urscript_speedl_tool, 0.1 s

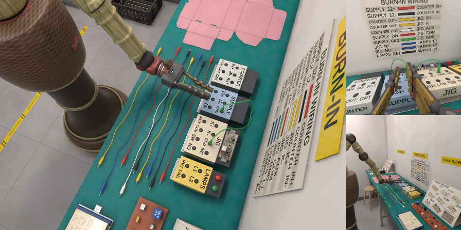R 95 770 419, 87 10 -48, -49 5 -87, 19. Base. Camera 895, -4 92 39, 100 5 0

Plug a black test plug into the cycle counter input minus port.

speedl(in_tool([0.015, -0.112, -0.114, -0.14, -0.71, 0.65]), a=5)
rq_move(219)
set_base([0.000, 0.000, 0.00])
